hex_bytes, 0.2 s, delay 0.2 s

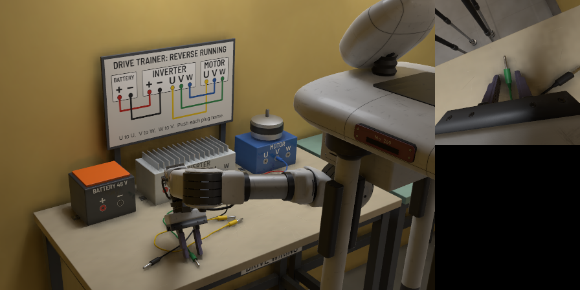R -58 923 1379, 22 87 -45, -90 0 -43, 32. Base. Camera 942, 1 39 92, 100 -1 0

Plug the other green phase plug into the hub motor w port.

800801805800800800FFF800800800
